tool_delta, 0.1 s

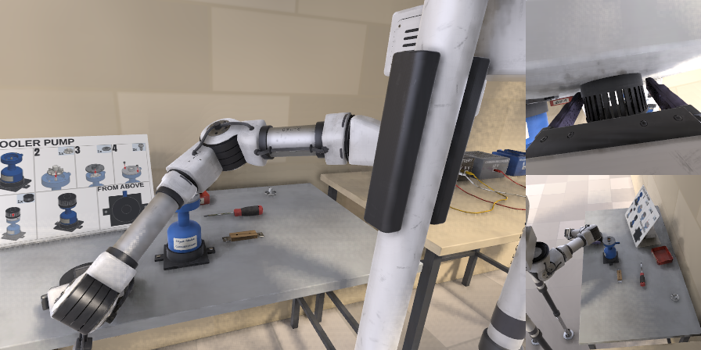R -353 420 504, -48 48 74, -84 0 -55, 110. Base. Camera 441, 1 31 95, 100 -4 0

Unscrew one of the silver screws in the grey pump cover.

R497500496500500500501 B500500500
